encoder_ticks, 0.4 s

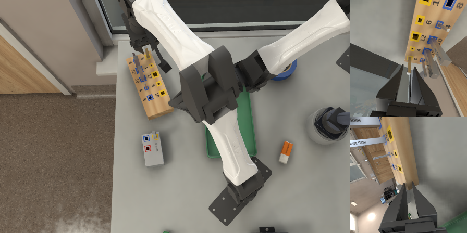R joints 65 44 87 -7 91 -89, 363 250 35, 35 74 -58, -25 -52 -82, 16. L joints 12 42 55 69 86 -12, 516 198 86, 23 -12 -97, 43 90 -1, 25. Camera 161 441 812, 21 -20 -96, -72 -69 -1
2792,2553,3042,1974,3080,1030,16,2190,2525,2669,2831,3030,1906,25

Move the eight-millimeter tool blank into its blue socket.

2792,2553,3042,1974,3080,1030,16,2190,2537,2681,2806,3031,1906,25
